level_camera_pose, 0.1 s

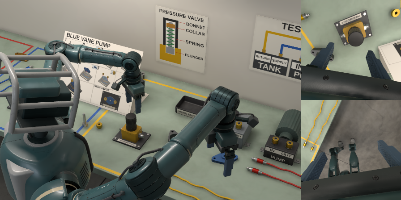R 183 961 966, 0 100 0, 29 0 -96, 110. L -84 1177 1486, -1 100 0, -48 0 88, 70. Base. Camera 1363, -1 61 79, 100 1 0
R546740492500600500529500404110 L479794622499600500452500588070 B500500500

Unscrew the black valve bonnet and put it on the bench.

R546740491 L479794621500600500453500588070
